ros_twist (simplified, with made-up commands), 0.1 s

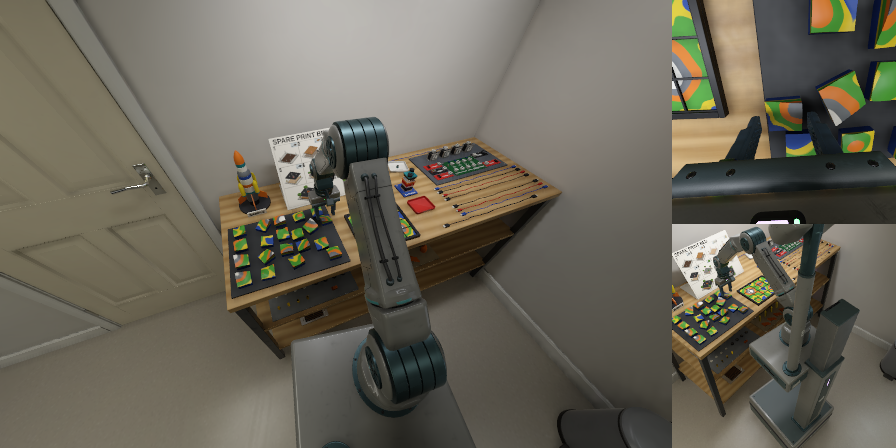R 625 56 53, 0 -1 -100, -18 98 -1, 55. Base. Camera 0 135 715, 64 -13 -75, -19 -98 0

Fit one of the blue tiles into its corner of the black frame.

twist: {linear: {x: 0.000, y: 0.001, z: -0.029}, angular: {x: 0.00, y: 0.00, z: 0.00}}
gripper: {position: 0.055}
cmd_vel: {linear: {x: 0.000, y: 0.000}, angular: {z: 0.00}}
